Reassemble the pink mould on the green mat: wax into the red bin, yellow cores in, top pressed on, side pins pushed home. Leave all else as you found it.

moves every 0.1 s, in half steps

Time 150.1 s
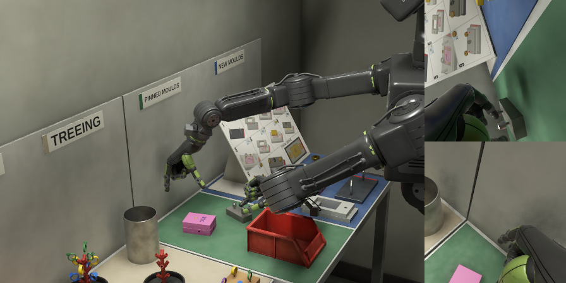C522 R469682620513596474408521534071t515489623i515605624m507544574r490540566l478539560e557625654 L513703622414550489512500401015t515475625i515432625m507457574r490460566l478461560e531648538

hold
L502500500
L502498500
hold
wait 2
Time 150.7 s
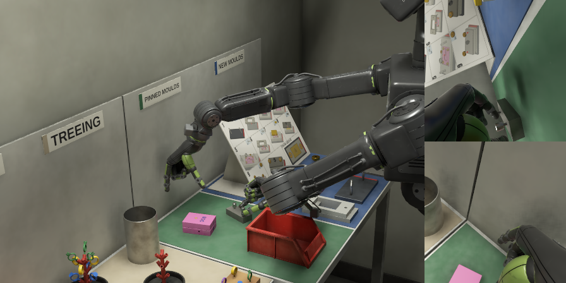C522 R469682620513596474408521534071t515489623i515605624m507544574r490540566l478539560e557625654 L513704622414550489512500401015t515475625i515432625m507457574r490460566l478461560e531648538

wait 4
Lt500494500i500503500
Lt500493500i500505500
Lt500493500
Lt500494500i500505500
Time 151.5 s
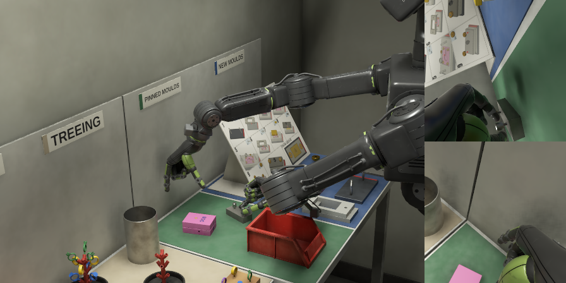C522 R469682620513596474408521534071t515489623i515605624m507544574r490540566l478539560e557625654 L513704622414550489512500401006t515468625i515437625m507457574r490460566l478461560e531648538

Lt500495500i500505500
Lt500495500i500505500
Lt500494500i501505500
Lt500498499i500501499
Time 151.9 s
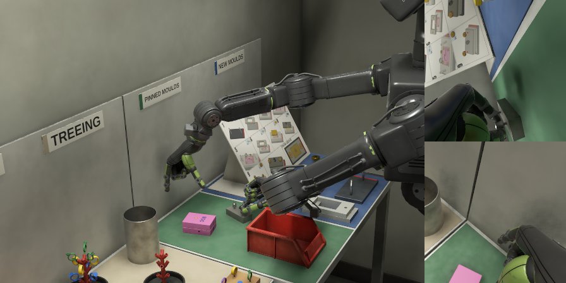C522 R469682620513596474408521534071t515489623i515605624m507544574r490540566l478539560e557625654 L513704622414550489512500401000t515464625i516440626m507457574r490460566l478461560e531648538

Lt501494498i501505498m500500499r500500499l501500499
Lt501490496i501510496m500500497r500500497l501500497
Lt501489496i502511497
Lm500500497r500500497
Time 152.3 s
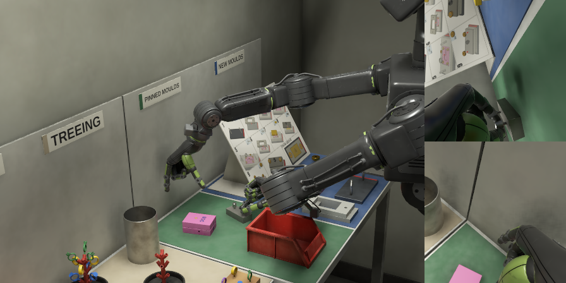C522 R469682620513596474408521534071t515489623i515605624m507544574r490540566l478539560e557625654 L513704622414550489512500401000t515463624i516441625m507456571r490460563l479461557e531648538

Lm500500497r500500497l501499498
Lm500500497l501499498
Lm500500497r500500497l500499498
hold
Lm500500497r500499497l500500498
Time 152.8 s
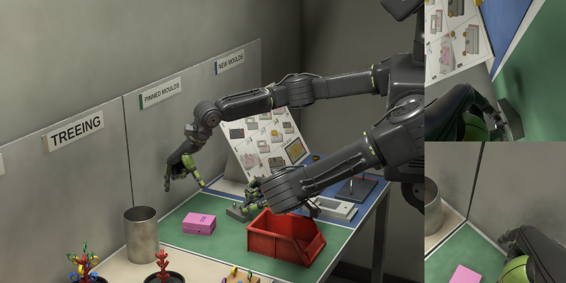C522 R469682620513596474408521534071t515489623i515605624m507544574r490540566l478539560e557625654 L513704622414550489512500401000t515463624i516441625m507456568r490460560l479460554e531648538

hold
Lm500500497r500499498l500499498
hold
Lm500499498r499499498l500499498
hold
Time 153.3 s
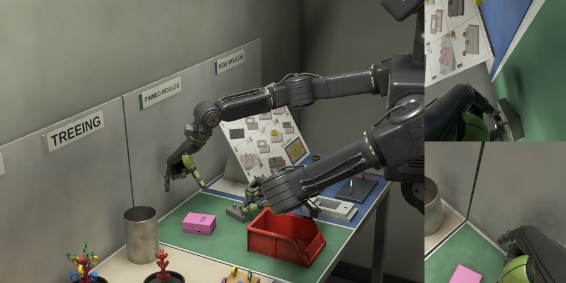C522 R469682620513596474408521534071t515489623i515605624m507544574r490540566l478539560e557625654 L513704622414550489512500401000t515463624i516441625m507455564r490458556l478459551e531648538

hold
Lm500500499r500498499
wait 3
L502494500e496492502
L502488498e494488502
L500480496502500500500
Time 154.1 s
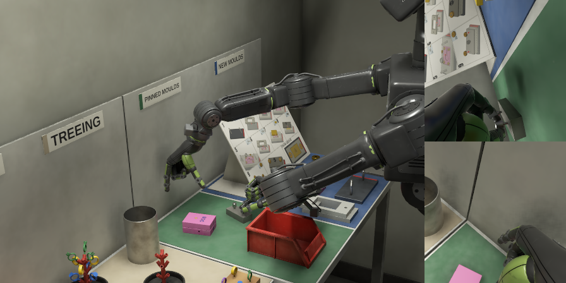C522 R469681620513596474408521534071t515489623i515605624m507544574r490540566l478539560e557625654 L513703622414550490512500401000t515462624i516441625m507455563r490457556l478459551e531647538

L496474490504498498500
L487470477508494492500
L476470463511490485500
L468476451517486479500
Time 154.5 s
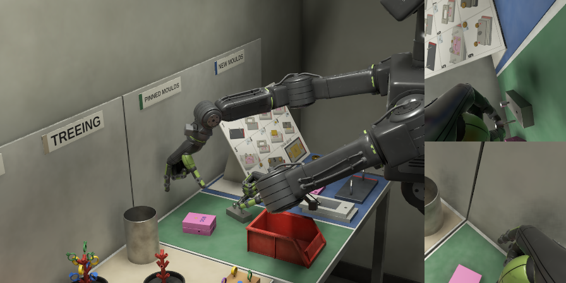C522 R469682620513596474408521534071t515489623i515605624m507544574r490540566l478539560e557625654 L510698618418556489516504401000t515462624i516441626m507455563r490457556l478459551e528644532

L464482444521482475500e485484433
L461490442521480475500t501491497i501511496
L462492446521482475500
L464496450521482473500
